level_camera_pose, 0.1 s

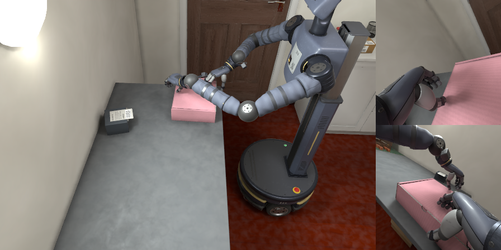R 159 996 1294, -21 91 -36, -91 -32 -27, 74, tips 15 2 125, 21 92 126, 4 91 125, -13 92 122, -27 94 108. L -59 975 1279, -20 94 28, 54 35 -77, 30, tips 14 -25 125, 21 -70 125, 4 -69 125, -12 -70 122, -28 -72 110. Base. Camera 1879, 1 70 71, 100 -1 0
R540749573479591464409468473074t500500500i500500500m500500500r500500500l500500500 L485744570480594528554535423030t500500500i500500500m500500500r500500500l500500500 B500500500

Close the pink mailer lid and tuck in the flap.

R539750573480591464409469473074i500501500m500499500r500499500 L485745570480594528554534423037t502508500
